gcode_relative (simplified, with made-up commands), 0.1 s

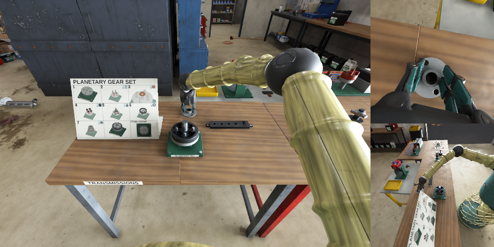R 954 165 882, 38 2 -93, 6 -100 0, 45. Base. Camera 134 17 1449, 75 16 -64, 20 -98 0

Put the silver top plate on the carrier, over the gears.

G91 G1 X-0.2 Y0.3 Z0.1 A-0.2 B0.0 C0.0 S10.8
